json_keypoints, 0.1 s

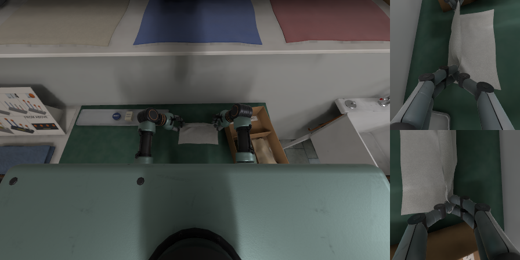R 474 -122 68, 24 35 -91, 97 0 26, 0, tips 0 -13 144, 12 -1 145, -12 -1 144. L 457 79 79, 24 -55 -80, -96 0 -28, 0, tips 0 3 145, 12 -2 147, -12 -6 147. Base. Head 0 66. Camera 111 0 770, 41 0 -91, 0 -100 0
{"right": {"points": [444.4, -163.9, 176.4, 464.0, -122.3, 65.0, 483.3, -122.4, 70.2], "thumb": [0.0, -12.9, 143.6], "index": [11.5, -0.7, 145.3], "middle": [-11.5, -1.4, 144.1]}, "left": {"points": [428.5, 145.3, 174.6, 447.7, 79.2, 75.8, 466.8, 79.3, 81.5], "thumb": [0.0, 3.4, 145.0], "index": [11.5, -2.3, 146.9], "middle": [-11.5, -5.9, 146.9]}, "base": [0.0, 0.0, 0.000], "head": [0.000, 1.149]}

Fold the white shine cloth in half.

{"right": {"points": [425.5, -165.0, 169.1, 451.1, -122.5, 59.4, 470.5, -122.3, 65.9], "thumb": [0.0, 7.3, 133.2], "index": [11.5, -17.4, 135.6], "middle": [-11.5, -15.4, 136.2]}, "left": {"points": [409.3, 146.0, 165.2, 432.5, 79.0, 67.9, 451.4, 79.1, 74.4], "thumb": [0.0, -20.2, 129.3], "index": [11.5, 18.6, 134.9], "middle": [-11.5, 15.0, 136.5]}, "base": [0.1, 0.1, 0.000]}
